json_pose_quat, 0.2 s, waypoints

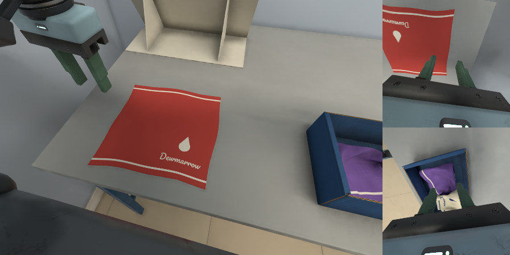R 466 -265 151, 1 0 -100, 100 -1 1, 46. L 436 261 143, 0 0 -100, 11 99 0, 46. Base. Head 14 55. Camera 229 17 362, 56 14 -82, 24 -97 0
{"right": {"position": [0.466, -0.265, 0.151], "rotation": [0.003, 0.709, 0.705, 0.005], "gripper": 0.046}, "left": {"position": [0.436, 0.261, 0.143], "rotation": [0.002, -0.055, -0.998, 0.000], "gripper": 0.046}, "base": [0.000, 0.000, 0.000], "head": [0.246, 0.961]}

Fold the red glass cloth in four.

{"right": {"position": [0.466, -0.234, 0.150], "rotation": [0.002, 0.709, 0.705, 0.005]}, "left": {"position": [0.438, 0.261, 0.138], "rotation": [0.002, -0.125, -0.992, 0.000]}}
